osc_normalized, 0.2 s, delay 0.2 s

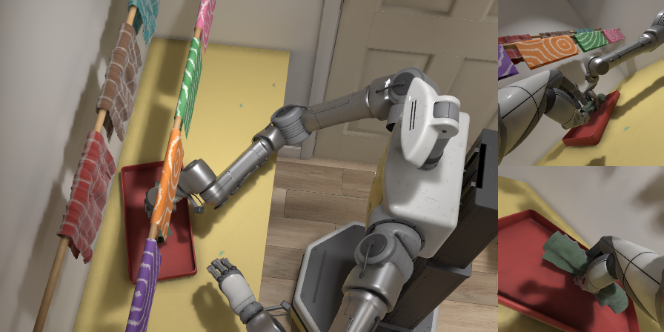R 708 129 801, 9 4 -100, 91 40 10, 0, tips 17 42 133, 24 59 134, 7 54 135, -11 54 132. L 471 268 887, 59 -45 -67, -53 41 -74, 16, tips 16 -35 134, 25 -67 136, 6 -67 135, -11 -67 131. Base. Camera 265 745 2441, 13 -46 -88, -96 -27 0

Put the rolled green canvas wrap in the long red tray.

[0.011, 0.002, -0.030, 0.003, 0.011, 0.000, 1.00, 0.000, 0.000, 0.000, 0.000, 0.000, 0.000, 0.000, 0.000, 0.000, 0.000, 0.000, 0.000, 0.000, 0.000, 0.000, 0.000, 0.000, 0.000, 0.69, 0.000, 0.000, 0.000, 0.000, 0.000, 0.000, 0.000, 0.000, 0.000, 0.000, 0.000, 0.000, 0.000, 0.000, 0.000]
